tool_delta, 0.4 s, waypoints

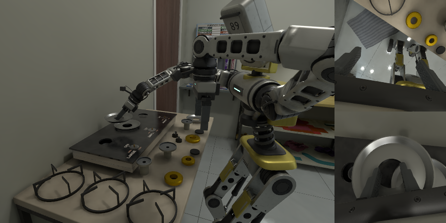R -261 357 957, -66 75 -2, -4 0 100, 38. L 107 201 535, 0 100 0, 2 0 100, 110. Base. Camera 517, 1 32 95, 100 -2 0

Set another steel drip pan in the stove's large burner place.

R508409536502501497509 L500500500500500500500 B500500500
